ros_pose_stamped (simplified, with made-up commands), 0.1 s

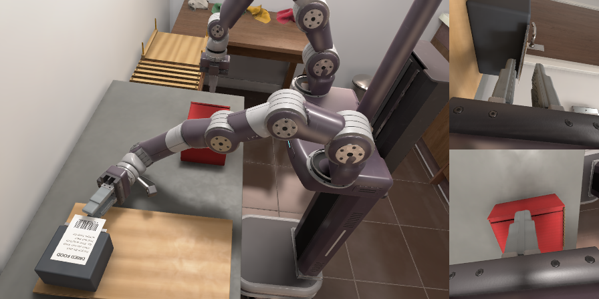R 399 -189 1016, -1 0 -100, -100 1 1, 0. L 647 336 968, 32 95 1, 1 -1 100, 26. Base. Camera 378 731 1636, -4 -71 -71, -99 -5 11
right_pose: {position: {x: 0.3992, y: -0.1889, z: 1.0161}, orientation: {x: 0.704, y: -0.710, z: -0.003, w: 0.004}}
right_gripper: {position: 0.0000}
left_pose: {position: {x: 0.6472, y: 0.3360, z: 0.9682}, orientation: {x: 0.119, y: 0.695, z: 0.701, w: 0.112}}
left_gripper: {position: 0.0260}
base: {forward: 0.0000, left: 0.0000, turn_left: 0.000}

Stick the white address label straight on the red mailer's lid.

right_pose: {position: {x: 0.3992, y: -0.1890, z: 1.0161}, orientation: {x: 0.704, y: -0.710, z: -0.003, w: 0.004}}
right_gripper: {position: 0.0002}
left_pose: {position: {x: 0.6493, y: 0.3439, z: 0.9679}, orientation: {x: 0.119, y: 0.694, z: 0.701, w: 0.113}}
base: {forward: 0.0000, left: -0.0001, turn_left: 0.000}
